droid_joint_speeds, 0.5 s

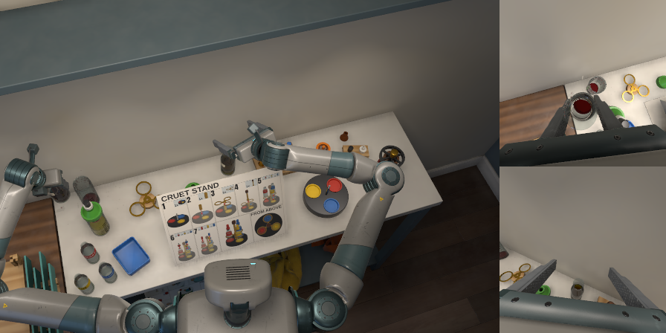R joints 97 35 -79 119 -122 68 -121, 675 -17 292, 69 44 -58, 53 -85 0, 128. L joints 107 84 -84 106 93 -94 29, 527 562 232, 32 -3 -95, 11 -99 7, 55. Torso joints 689. Base. Camera -225 43 1678, 49 -7 -87, -6 -100 4

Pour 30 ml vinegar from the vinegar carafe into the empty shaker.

[0.01, 0.00, 0.01, -0.01, 0.02, 0.00, -0.01, 0.00, -0.24, 0.28, -0.20, 0.18, 0.09, 0.41, -0.96, 0.65, -0.009, 0.000, 0.000, 0.000]
